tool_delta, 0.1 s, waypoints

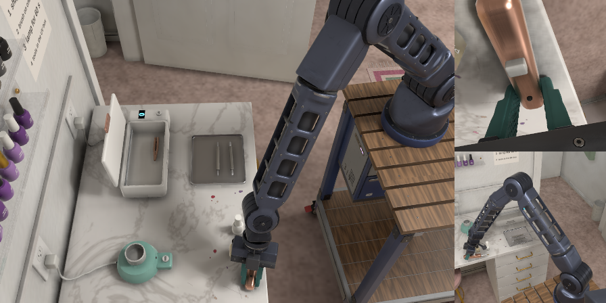R 59 1180 461, -8 92 -39, 98 0 -19, 25. Camera 1198, 0 80 60, 100 0 0

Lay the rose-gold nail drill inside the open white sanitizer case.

R498500495500500500494
